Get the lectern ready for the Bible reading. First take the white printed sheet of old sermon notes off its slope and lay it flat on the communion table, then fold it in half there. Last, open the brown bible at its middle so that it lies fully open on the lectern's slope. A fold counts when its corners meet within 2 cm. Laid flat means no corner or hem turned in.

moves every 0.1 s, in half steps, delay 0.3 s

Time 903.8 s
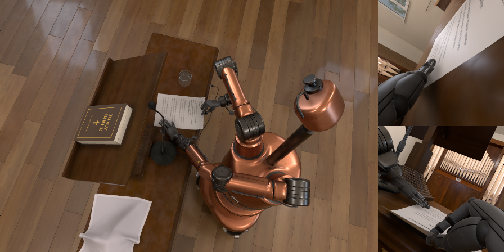C567 R552918444445572458418444512000t512533606i514543606m505536562r491534556e569832467 L504933418477596517553528420024t547413562i523380583m504372587r485378581e563856334

R498498501t501507498i501493498m500500498 Li500500498
R498490501 Li500499497m499505504
R496482501m500500498r500500498 Li500499496
R493476500 Li500498495m499505504
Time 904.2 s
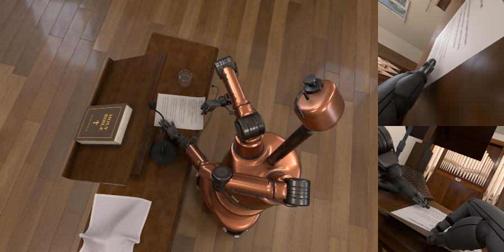C567 R552918445445572458418444512000t512534606i514544606m505537562r491534555e569832467 L504933418477596517553528420024t547413562i523380583m504372587r485378581e563856334

R488470501499500498500 Li501497494m500506506
R484464502500500493500 Li501499498m500505505
R482466503498500491500 Li500502503m500504505
R488480501498500494500 Li499503505
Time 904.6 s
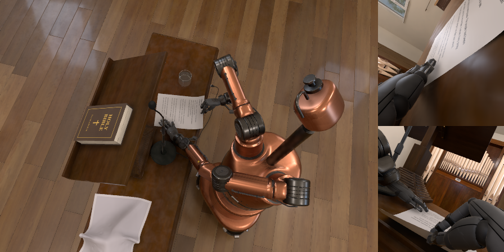C567 R550914445445572458418444512000t512534606i514544606m505537559r491534552e569828467 L504933418477596517553527420025t547413562i522379579m503371584r485378581e563856334

Li499503505
Lm500506507
Li500502503m501507508
hold
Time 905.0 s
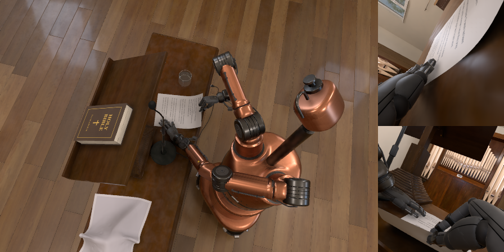C567 R548909445448574457415448512000t512534606i514544606m505537559r491534552e566820465 L504933417477596517553527420026t547413562i523378579m503370584r485378581e563855335

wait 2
R480480503499500488500
R456458506497500477500 Li499501502
R448450504497500470500
R451454505496500468500 Li499502502
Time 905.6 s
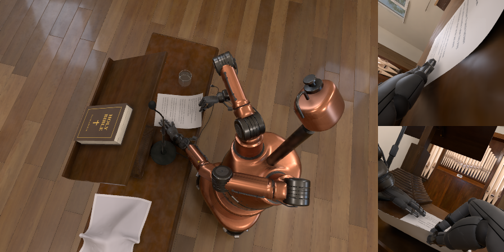C567 R548909445448574457415448512000t512534606i514544606m505537559r491534552e566820465 L504933418477596517553527420025t547413562i523379581m504371586r485378581e563855334

R458460507495500466500
R459466506493500465500 Li499503503
R462472503495500464500 Li500502502
R464478505496498465500
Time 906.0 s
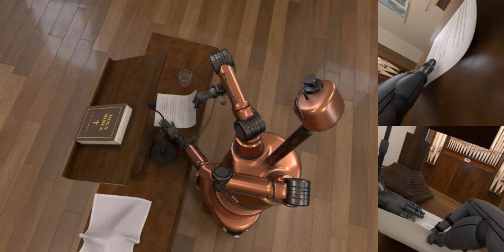C567 R539900446464582455407467514000t512534606i514544606m505537559r491534552e558801455 L504933418477596517553527420025t547413562i523379581m504371586r485378581e563856334

R465482507495500466500
R465484507493500465500
R464488505495500464500
R464492505496500465500
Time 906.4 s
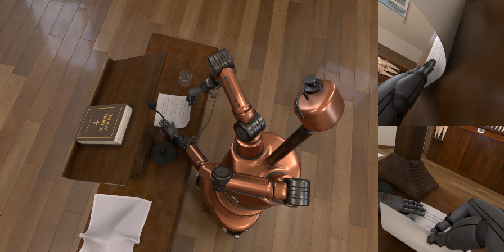C567 R531894447487586451401493514000t512534606i514544606m505537559r491534552e555787444 L504933418477596517553527420025t547413562i522379581m504371586r485378581e563856334

R464496505496500465500
R464498505496500465500 Lm500506506
R464502505495500464500
R464506505495500464500
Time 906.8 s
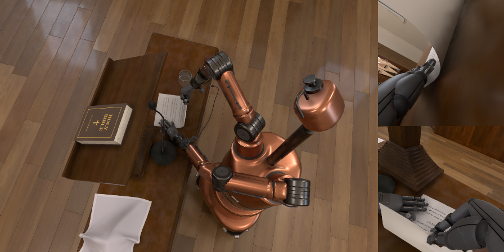C567 R524891448510585448403520514000t512534606i514544606m505537559r491534552e552782437 L504933418477596517553527420025t547413562i522379581m504371586r485378581e563856334

R464508505493500465500
R464512505495502466500
R464516505496500465500
R462518503496500465500
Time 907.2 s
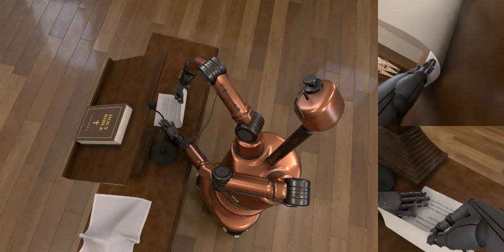C567 R517891449532577445412545512000t512534606i514543606m505537559r491534552e544785432 L504933418477596517553527420025t547413562i522379581m504371586r485378581e563855334

R461522505496500465500
R459528506493500465500
R455536507495500466500
R452542506496500468500
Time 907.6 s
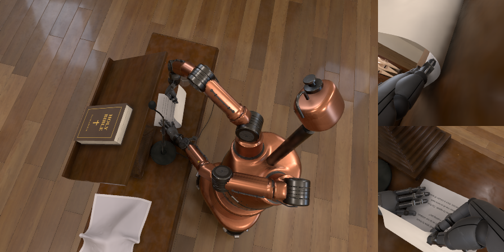C567 R510894450550564442426567510000t512534606i514543606m505537559r491534552e533796429 L504933418477596517553527420025t547413562i522379581m504371586r485378581e563855334

R452546506496500475500
R456548506498500484500
R472532503498500491500
hold
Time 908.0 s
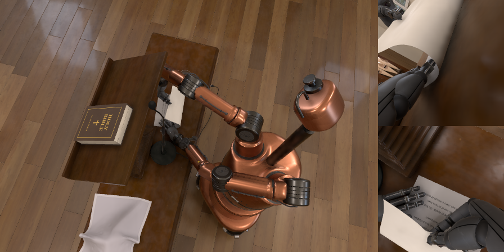C567 R501901452565547440446584508000t512534606i514543606m505537559r491534552e525818430 L504933418477596517553527420025t547413562i522379581m504371586r485378581e563855334

hold
hold
hold
hold
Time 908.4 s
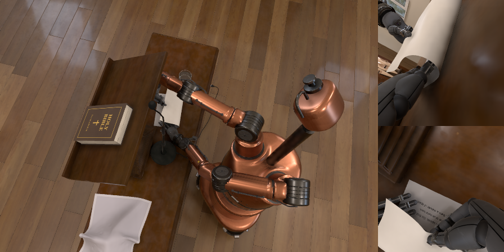C567 R495907453569540440454588506000t512534606i514543605m505537559r491534552e525835433 L504933418477596517553527420025t547413562i522379581m504371586r485378581e563856334

hold
R498500501 Li500502503
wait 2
Li500504504
Li500505505
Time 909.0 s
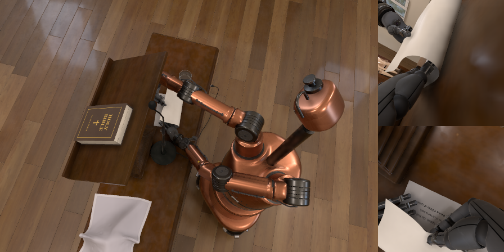C567 R495907453569541440453588506000t512534606i514543605m505537559r491534552e525835433 L504933418477596517553527420025t547413562i522379581m504371586r485378581e563855334

Li500504504m501506506
Li500502502
hold
Li500502501
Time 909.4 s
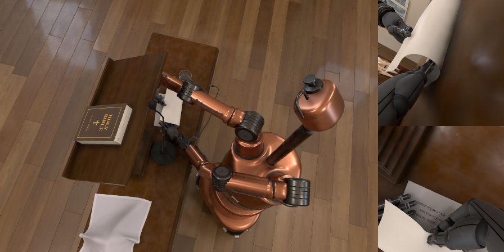C567 R495907453569541440453588506000t512534606i514543605m505537559r491534552e525835433 L504933418477596517553527420024t547413562i522380582m504372586r485378581e563855334

hold
Li500502502
Li500501502
Li501501501m500506506
Li500502503
hold
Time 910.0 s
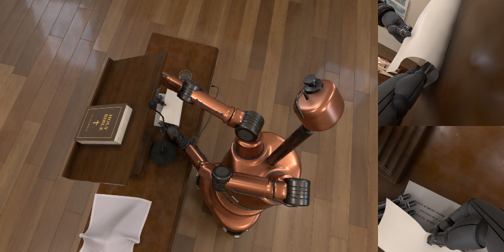C567 R495907453569541440453588506000t512534606i514543605m505537559r491534552e525835433 L504933418477596517553527420025t547413562i522380581m504371585r485378581e563855334

hold
Lm500506507
Li500501501
hold
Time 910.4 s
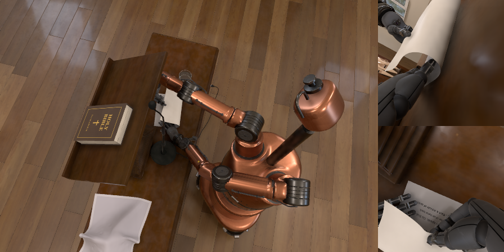C567 R495907453569541440453588506000t512534606i514543605m505537559r491534552e525835433 L504933418477596517553527420025t547413562i523379581m504371585r485378581e563855334

hold
Li500502502m500506506
hold
R498500501 Li500503502
R487508500505490504500
R476520498513476508500
R469528496517468509500 Li500503503
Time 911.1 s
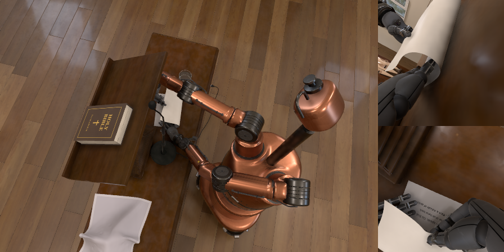C567 R495907453569541440453588506000t512534606i514543605m505537559r491534552e525835433 L504933418477596517553527420025t547413562i523379581m504371586r485378581e563856334

R469530496516468511500 Li500502503
R472530499513474510500 Li500503504
R476528501510482510500 Li500502503
R481528502504492509500 Li500503504
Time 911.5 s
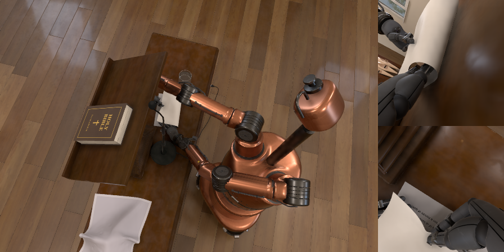C567 R490911453574548454448585506000t512534606i514543605m505537559r491534552e524839430 L504933418477596517553527420025t547413562i522380581m504371586r485378581e563855334

R486526501502498509500 Li500503503
R490522500500500507500 Li500502503m501506506
R493514500500500507500
R498510501500500507500
